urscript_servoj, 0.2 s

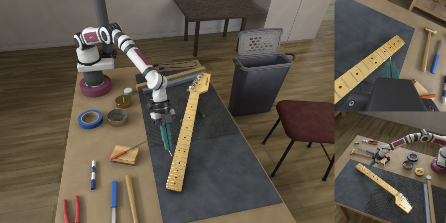R joints -31 61 55 -30 45 13, 581 296 951, 48 6 -87, 29 -95 9, 2. Camera 1149 178 1637, -74 15 -66, 20 98 0
servoj([-0.5446, 1.0648, 0.9584, -0.5235, 0.7827, 0.2277])
rq_move(248)

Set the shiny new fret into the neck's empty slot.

servoj([-0.4881, 1.1002, 0.8684, -0.2408, 0.8386, -0.2020])
rq_move(237)
